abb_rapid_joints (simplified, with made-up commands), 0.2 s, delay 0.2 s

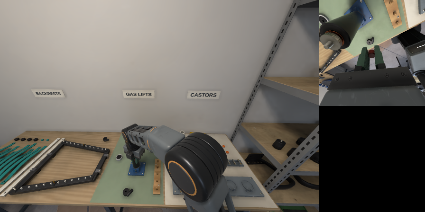R joints -42 21 100 0 59 65, 396 305 226, 0 0 -100, -38 -92 -1, 16. Torso joints 512. Base. Camera 30 168 766, 87 2 -49, 2 -100 0
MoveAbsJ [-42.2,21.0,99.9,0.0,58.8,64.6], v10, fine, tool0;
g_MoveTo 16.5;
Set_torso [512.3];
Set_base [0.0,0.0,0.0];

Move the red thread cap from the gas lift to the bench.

MoveAbsJ [-44.2,22.7,113.9,0.1,43.1,66.5], v300, fine, tool0;
g_MoveTo 0.0;
